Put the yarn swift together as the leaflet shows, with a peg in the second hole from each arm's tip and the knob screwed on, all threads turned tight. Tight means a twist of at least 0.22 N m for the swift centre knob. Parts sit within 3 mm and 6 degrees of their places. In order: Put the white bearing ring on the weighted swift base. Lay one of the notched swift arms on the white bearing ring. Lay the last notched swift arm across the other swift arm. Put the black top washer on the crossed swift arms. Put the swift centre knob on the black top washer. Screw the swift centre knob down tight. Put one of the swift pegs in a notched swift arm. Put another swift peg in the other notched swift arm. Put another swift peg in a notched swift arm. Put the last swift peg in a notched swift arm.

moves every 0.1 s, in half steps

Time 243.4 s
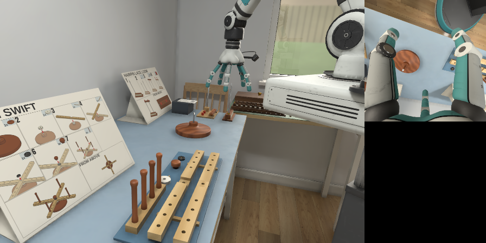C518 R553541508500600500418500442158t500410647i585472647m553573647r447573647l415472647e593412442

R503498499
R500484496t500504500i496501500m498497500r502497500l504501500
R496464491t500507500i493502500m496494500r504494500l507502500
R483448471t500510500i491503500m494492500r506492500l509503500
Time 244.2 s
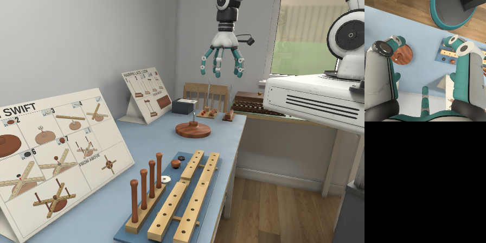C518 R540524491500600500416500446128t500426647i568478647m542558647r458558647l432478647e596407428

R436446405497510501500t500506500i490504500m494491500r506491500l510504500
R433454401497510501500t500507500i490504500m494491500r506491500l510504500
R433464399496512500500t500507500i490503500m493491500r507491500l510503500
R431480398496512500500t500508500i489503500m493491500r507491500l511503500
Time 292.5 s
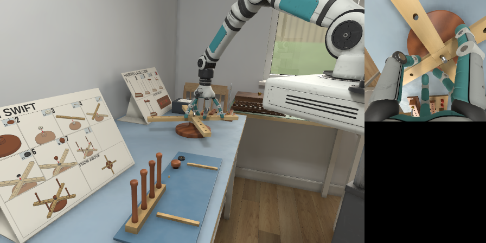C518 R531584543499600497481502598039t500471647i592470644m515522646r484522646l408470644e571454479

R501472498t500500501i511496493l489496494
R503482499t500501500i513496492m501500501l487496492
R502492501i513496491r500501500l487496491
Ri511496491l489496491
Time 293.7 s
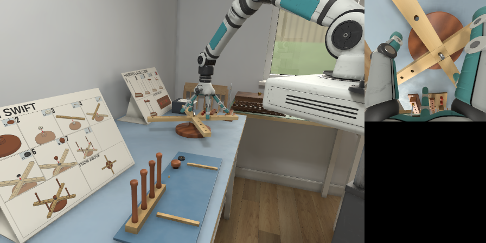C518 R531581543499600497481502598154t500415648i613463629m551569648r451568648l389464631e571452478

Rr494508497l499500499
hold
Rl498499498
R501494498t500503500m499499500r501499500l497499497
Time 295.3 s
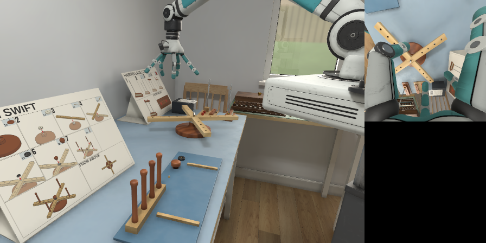C518 R489532528499600498481502598096t500439647i613463629m532544647r469543647l389464631e560441461

R446410434t500508499m493491499r507491498
R465418415t500508499m493491496r507490494
R493438398t500509500m493490493r507490491
R519458387500500500500t500510500m494491490r506491489
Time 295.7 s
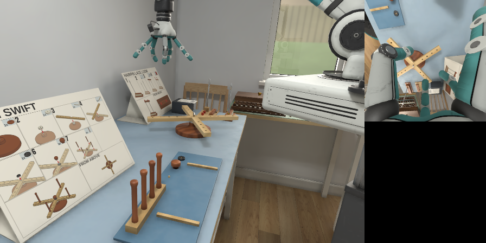C518 R482517508499600499481501598069t500450647i613463629m523532642r478530640l389464631e561432450

R541476384t500510497m494492489r505492491
R552488385500500500500t500511494m494492493r502497495
R558498386t500511490m497497496r502497498
R558506386t500510489m498497498r503497499
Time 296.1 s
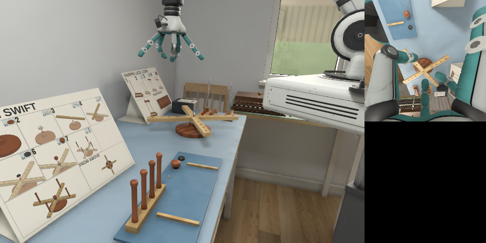C518 R493515483499600499481500598048t500464638i613463629m517524633r482525633l389464631e572417435

R556522389t500510492m498497499
R554542397t500505499i500500501m498497499r501498499l498500498
R546570413t500505500i496501503m495493496r504494496l501500500
R536594433501500498500t500496500i499500500m500500501r500499500l498499498
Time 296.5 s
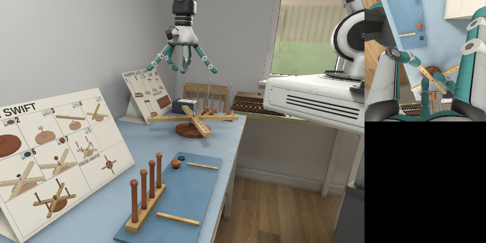C518 R502527463499600499481500598035t500472634i610464632m514519630r485520630l391465633e581410425

R523612458t500500498l497499497
R514620478t500502499i502499498m502503502l497499498
R506624492i505499496l496499496
R504626497t500502500r500501501l497499497
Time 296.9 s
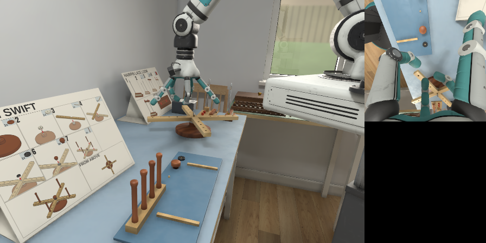C518 R504550458500600500481500598038t500473633i608465633m516522633r484521632l389464631e570416429

R503626499i504499496
R503622499i503499497
R504612500
R503602499i504499496
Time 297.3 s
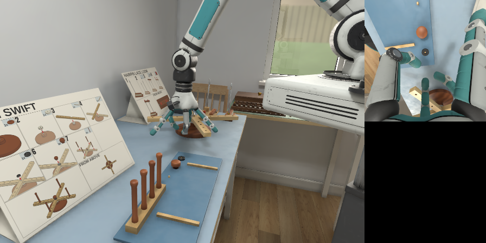C518 R504580458501600500481501598038t500473633i611464631m516522633r484522633l387463629e555429435

R503586499i503499497
R503572499
R502554501
R503538499
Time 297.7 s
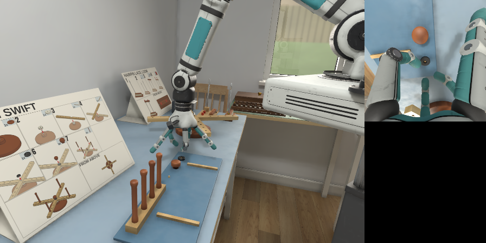C518 R504595458500600500481500598038t500473633i611464631m516522633r484522633l387463629e547440439

R503518499
R503504499
hold
hold
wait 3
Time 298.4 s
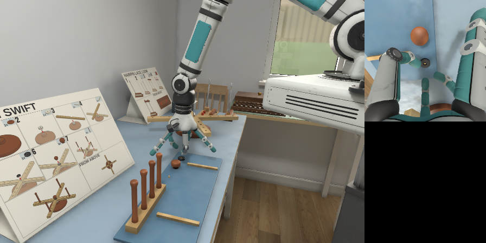C518 R504596458500600500481500598038t500473633i611464631m516522633r484522633l387463629e545442440

R504520502502498501500
R505540503
R504542502
R502532501
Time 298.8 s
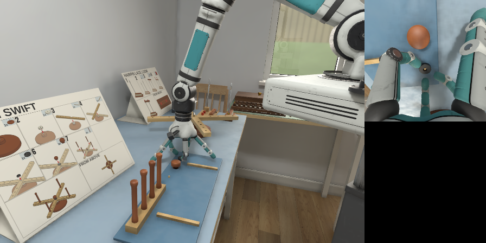C518 R504604459500600500480500598038t500473633i611464631m516522633r484522633l387463629e543447441

R503516499
hold
R503498499
hold
Rt500502500i502499498m499499500r501498500
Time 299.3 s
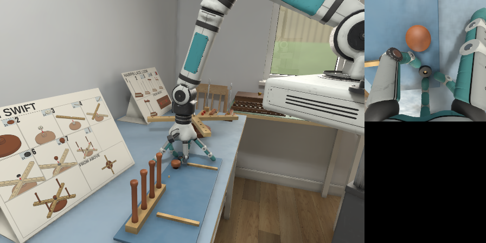C518 R505605458500600500480499598038t500473633i611464631m516522633r484522633l387463629e541449442

Rt500505500m497496500r503495500
Rt500509500m495493500r505493500
Rt500505500r503496500
Rt500504500r503496500
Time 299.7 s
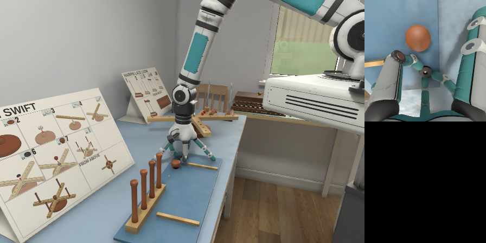C518 R505605458500600501480499598025t500480633i613463629m512517633r488517633l387463629e541449442

Rt500502498m498498498r502497498l501500501
Rt500509493i497501502m495493494r506492494l505502504
R503500499t500513489i494502505m492489490r508489490l506502505
R502500501t500511492i492503507m494491493r507491492l506502505
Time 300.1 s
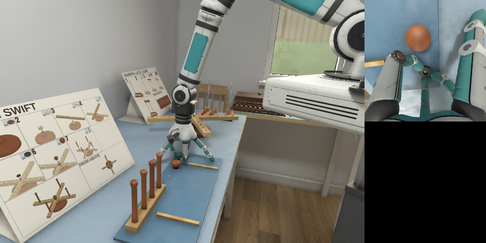C518 R505605458500600500480499598022t500481632i608465634m512516632r489515632l391464632e541449442

R502500501t500511492i494502505m493491493l506502505
Rt500513491i497501502m492491493r507491493l506502505
Rt500514490i498501501m492490492r508490492l506502505
Ri498500501l506502505
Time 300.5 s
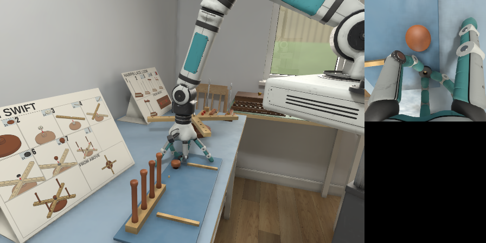C518 R505605459500600500480500598021t500481632i601467639m512515631r489515631l394465635e541449442

Rt500513490i496501503
R502502501i494502503m492491493l506502505
Ri497501502
hold
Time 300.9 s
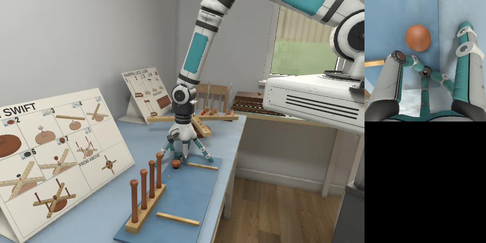C518 R505605459501600500480500598021t500481632i597468642m512515631r489515631l395466636e541449442

Ri497501502r508491492
R501496498i498501501l506502504
R501488498
R503484499
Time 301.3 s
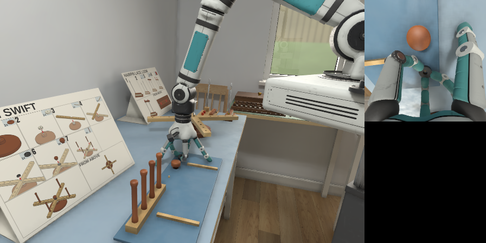C518 R505604458501600500480500598021t500482632i595469643m512515631r489515631l401468641e542448442

R502478501t500512490i498501501m493492493r507491493
R503466508499500502500
R506454519
R510442546i497500501m493493494r507492493
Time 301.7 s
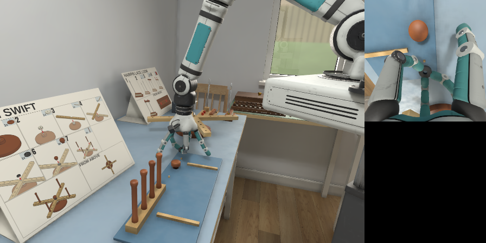C518 R505596461500600500480500598021t500482632i593470644m511515631r488514631l405469643e545443441

R516436571
R517432590
R517430598i498501501
R520436607
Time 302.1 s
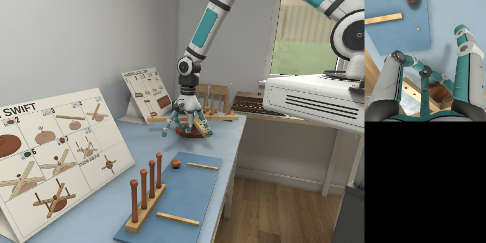C518 R509582481499600500480500598021t500482632i590470645m511515631r488514631l405469643e555435448

R522446612
R522466616
R522484621
R523496624
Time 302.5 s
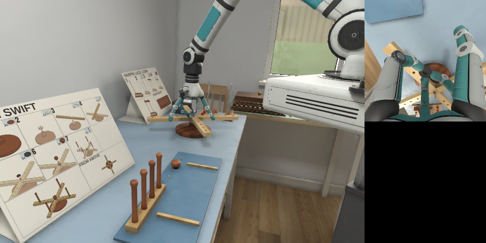C518 R514576507500600499480500598021t500481632i590471645m511515631r488514631l405469643e562436457

R523498624
R521498614
R519500599
R517502585
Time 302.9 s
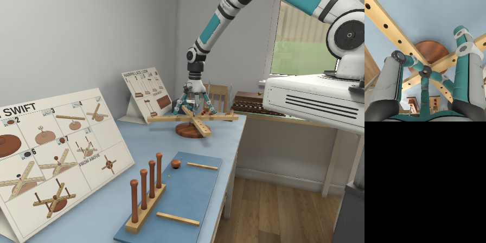C518 R518576530500600499480501598021t500481632i590471645m511515631r488514631l405469643e565445469

R514506570
R510514550r508493494
R507518530
R504512513
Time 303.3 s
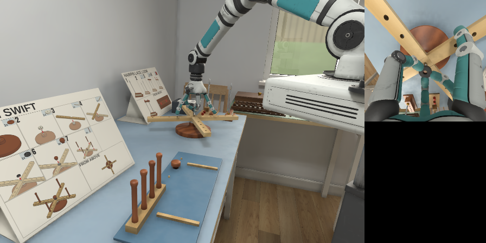C518 R520579540500600499480501598021t500481632i590471645m511515631r489515632l405469643e566452474

hold
hold
hold
hold
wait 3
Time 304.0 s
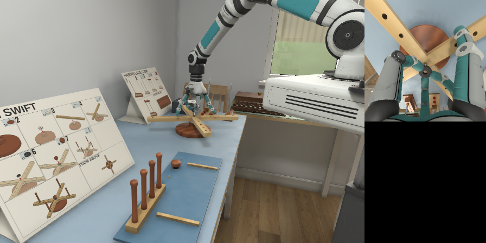C518 R520580540500600500480500598021t500481632i590471645m511515631r489515632l405469643e566453475

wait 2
R503500499
R503504499
R503506499
R500508500
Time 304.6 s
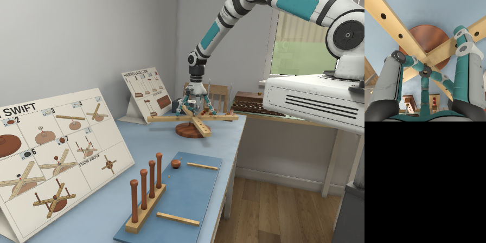C518 R520581540500600500480500598021t500481632i590471645m511515631r489515632l405469643e566453475

R500510500
R503510499t500512489m493493495
R504508497
R504508497
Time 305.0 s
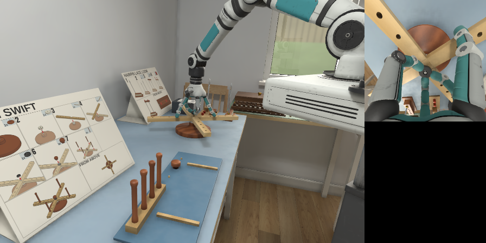C518 R520583540500600500480500598021t500482632i590471645m511516632r489515632l405469643e565455476

R503508499
R503510499
R503510499
R503508499
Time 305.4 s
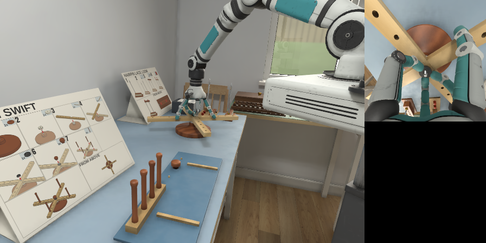C518 R520585540500600500480500598022t500482632i590471645m511516632r489515632l405469643e565457476

R501508498
R501506498
hold
hold
R503500499t500506495m496496497r504496497l497499498
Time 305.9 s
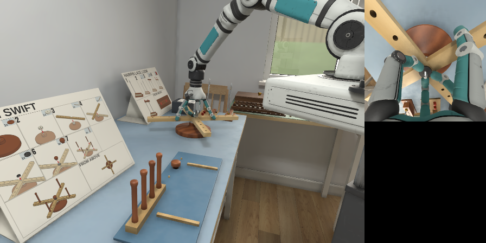C518 R519586540500600500480500598022t500482631i590471645m511516632r489515632l405469643e565457476

Rt500500501m500499500r500499500l499500500
R503498499t500499500m500501500r499500500
R503496499t500499500
R503494499t500499499m500501499r500501499
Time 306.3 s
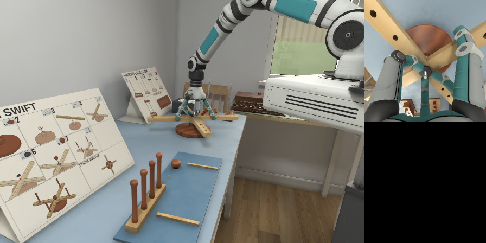C518 R520586540500600500480500598024t500481631i590471645m512517633r487516633l405469643e565457476

R503492499t500498500i502500499m501501500
R503484499t500495501i505498497m503504500r498505500l496499497
R503474499t500492501i513496492m505506500r496507500l490497493
R503468499t500493501i515495490m504505500l487496491
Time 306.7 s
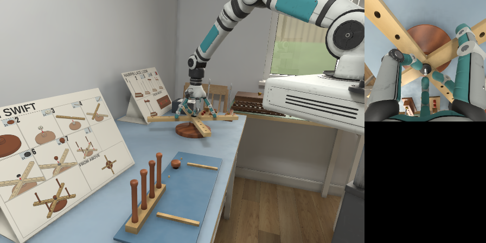C518 R520583540500600500480500598033t500476632i595469642m515520632r486520632l401468641e565455476

R503468499i515495489r498503500l488496490
R503478499i511496492l492497493
Ri507497494l493498494
Ri504499497l494498494
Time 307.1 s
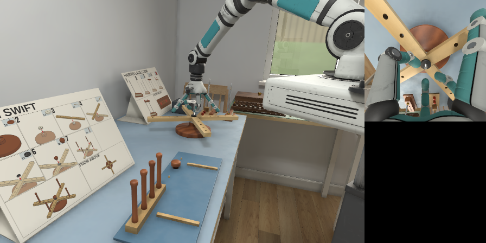C518 R520579540500600500480500598041t500472632i612463630m517523632r484523632l390465632e566453475

Rl497499497
Ri503499498m500500501r499500501
Rt500493506i499500501m504506506r495506506l502500501
Rt500477514i489503508m515521515r484521515l510503507
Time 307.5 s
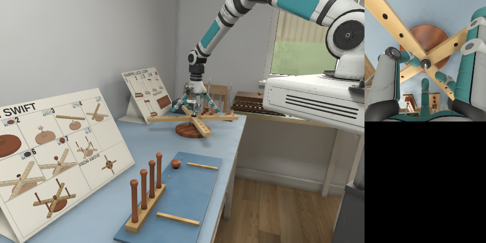C518 R520579540500600500480500598049t500468636i611464631m519527637r481526636l392465634e566453475

Rt500453515i479507514m525535515r474535515l518506512
Rt500450508i477508514m530541507r470541508l519506511
Rt500464500m520527500r480528501l513504506
Rt500482497m512516497r489516497l505502501
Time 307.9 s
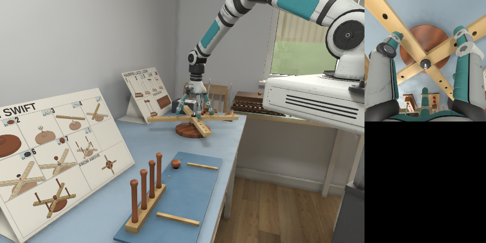C518 R520579540500600500480500598149t500417648i589471645m548566649r451566649l415472649e566453475

Rl499500498
hold
R503498495t500505500i497501500m499499500r500500499l499500498
R504496475t500510500i494502500m497496500r503496500l504501499
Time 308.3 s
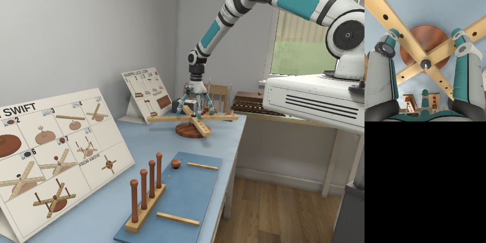C518 R520579539500600500480500598158t500413647i584473647m552571647r448571647l416473647e566452474

R505492451t500512500i492502500m495493500r505494500l507502500
R508490426500496500500t500510500i491503500m494492500r506492500l509503500
R509488408500492500500t500507500i490503500m494492500r506492500l509503500
R508488392500488500500t500505500i490503500m494492500r506492500l510503500
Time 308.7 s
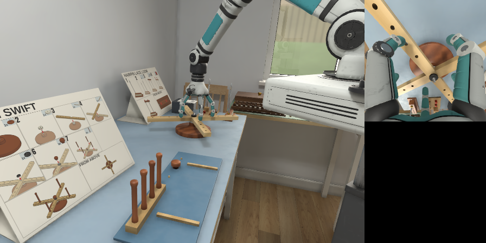C518 R520577522500600500476499597134t500426647i572476647m545561647r456561647l427477647e566443468

R507488380500486500500t500504499i490503499m494492499r506492499l509503499
R502490376500484500500t500504500i490503500m494492500r506491500l510503500
R498492376498482499500t500505500i489504500m494492500r506491500l510503500
R493494377498482499500t500507500i489504500m494491500r506491500l510503500
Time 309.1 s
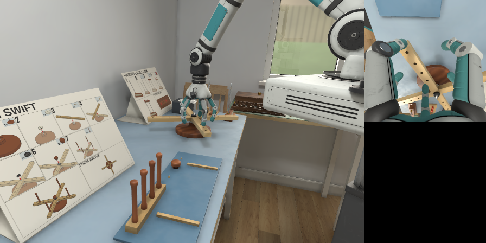C518 R520576496500600501464499593114t500432647i560481647m537552647r463551647l439480647e565432455

R485498378497482501500t500508500i489504500m494491500r507491500l510503500
R476506380497482501500t500508500i489503500m493491500r507491500l511503500
R469514384498482499500t500508500i489503500m493491500r507491500l511504500
R461522386500482500500t500508500i489504500m493491500r507490500l511504500
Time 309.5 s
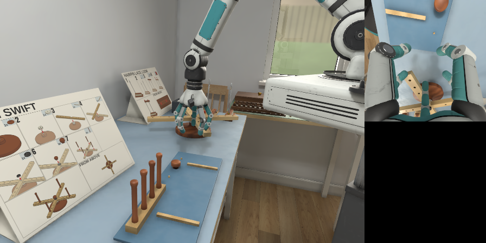C518 R513578470500600501452499588089t500442647i547485647m529541647r471540647l452484647e560428443

R459528390500484500500t500508500i489504500m493490500r507490500l511504500
R460532401497486501500t500509500i489504500m493490500r507490500l511504500
R463532414497488501500t500510500i489504500m493490500r507490500l511504500
R468528430499492502500t500511500i489503500m493491500r506491500l511504500
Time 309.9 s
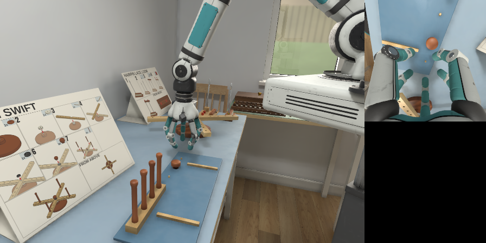C518 R504585450500600501444500583062t500454647i534489647m521529647r479529647l465489647e551432434

R475526443499494502500t500511500i495501500m497495500r503495500l506502500
R483524458t500511500i496501500m497496500r502497500l506501500
R488520471t500511500i498501500
R496510487t500503499i493503498m495494498r505494498l508502498
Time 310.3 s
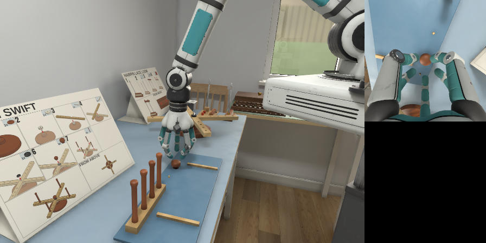C518 R500590442500600500442500581046t500467647i529491647m518524647r482524647l472490647e545436429

R500502496t500510495i483506492m489485492r511486492l517506492
Rt500503500i501500500m500501500r500501500l499500500
Rt500504499i497501499m499498499r501498499l502501499
Rt500495503i509497504m506508504r494507504l491497504
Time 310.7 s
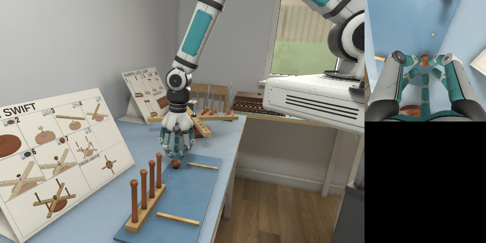C518 R500590442500600500442500582034t500472645i522493644m514519645r486519644l478493645e545437429

Rt500497501i505498502m503504502r497504502l495499502
Rt500499501i505498502m503504502r497504502l495498502
hold
Rm501501500
hold
R502502501
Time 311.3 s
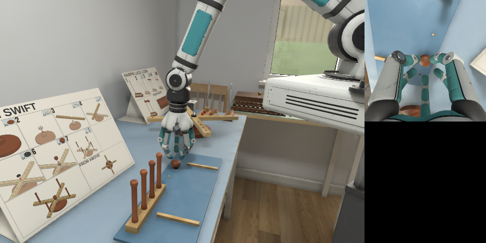C518 R500590442500600500442500582042t500470646i527491646m517523647r483523647l472491647e545437429

R504520502
R504540502
R502544501
R503534499500500500500
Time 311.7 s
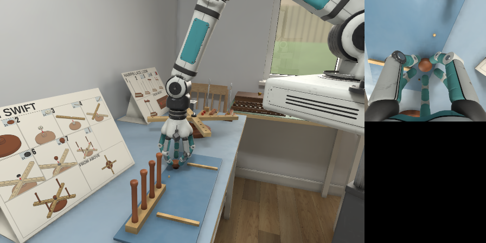C518 R500597442500600500442500582042t500470646i528491646m517524647r483523647l472491647e541442430

R503518499
hold
hold
hold
Rt500503500i497501500m498497500r502497500l504502500
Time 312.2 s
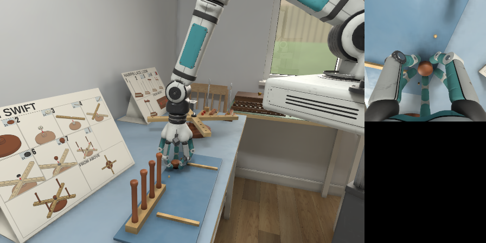C518 R500600442500600500442500582042t500470646i528491646m517524647r483523647l472491647e540444430

Rt500506500i494502500m496494500r503496500l505502500
Rt500509500i495501500r503496500l506502500
Rt500504500i495502500m497496500r503496500l506502500
Rt500502500i495502500r503496500l505502500
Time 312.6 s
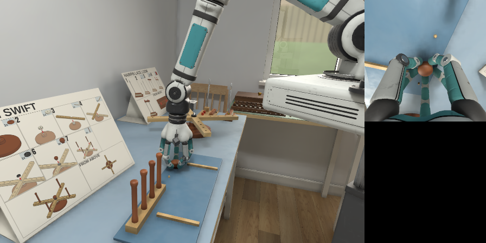C518 R500600442500600500442500582031t500477647i523493647m514519647r486519647l477493647e540444430

Rt500503499i497501498m497496498r502497498l504501498
Rt500508497i490503495m493491495r506492495l511503494
Rt500513494i484505491m489485491r510487491l517505490
Rt500513493i483506490m489484489r510486490l518506489
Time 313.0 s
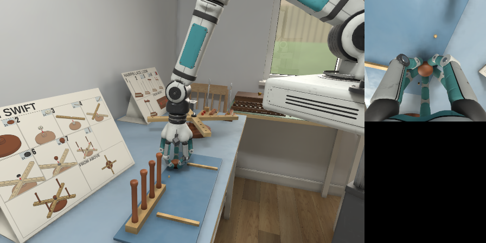C518 R500600442500600500442500582028t500478647i521493646m513518647r487518646l479493647e540444430

Rr510486491
Rl517505491
Rm490485491r509487492l517504491
hold
R503496499
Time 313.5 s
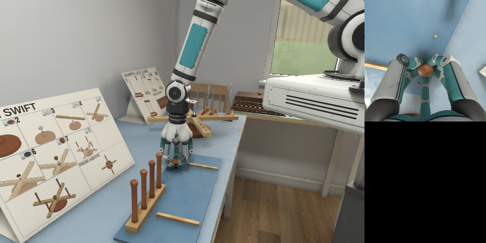C518 R500600442500600500442500582027t500478646i521493646m513518646r487517646l479494646e540444430

R503490499
R503486499
R502482501
R504474506
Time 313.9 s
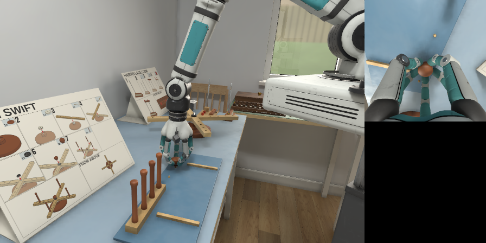C518 R500598442500600500442500582027t500478646i521493646m513518646r487517646l479494646e541442430

R505464516
R511462541500490500500
R516470571500474500500
R518474592500460500500
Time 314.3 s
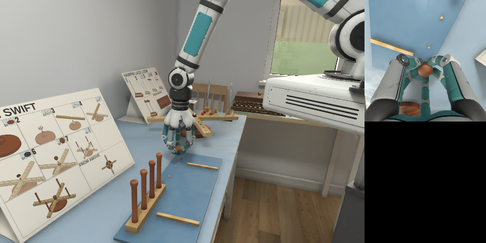C518 R501591451500600500435500576027t500478646i521493646m513518646r487517646l479494646e546438434

R522476599501452498500
R521476596501448498500l518503491
R520478589500448500500
R518478583500448500500
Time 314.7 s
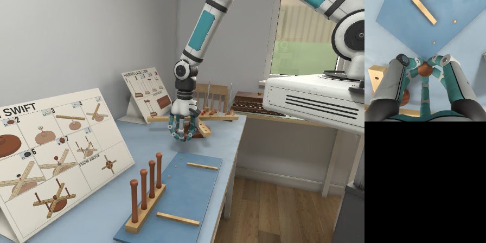C518 R506586473500600499410500543028t500478646i521493646m513518646r487517646l479493646e552436445

R517478582502448501500
R517480581502446501500
R517480578502446501500
R517480576501448498500
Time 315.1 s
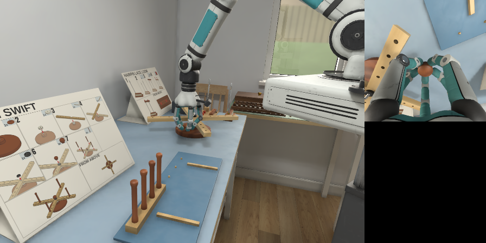C518 R510582491500600500400500505028t500478646i521493646m513518646r487517646l479493646e557437452

R517480576501448498500
R517480578500448500500
R517480581502448501500
R517478585502448501500t500513493m491484490
